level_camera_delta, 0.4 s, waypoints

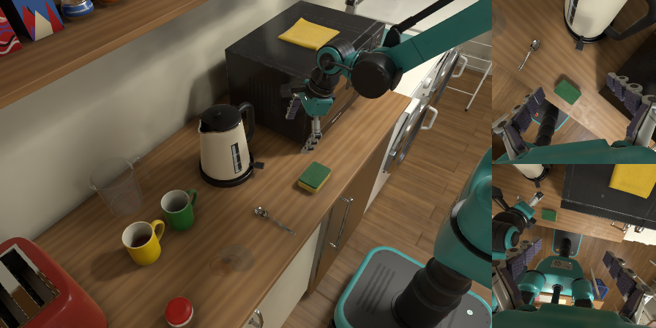R 265 361 844, 0 100 0, 62 0 78, 116. L 113 656 708, -26 96 7, -24 -13 96, 116. Camera 846, -3 74 68, 100 4 0

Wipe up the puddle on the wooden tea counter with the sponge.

R500500500500500500500 L539547498501465484500
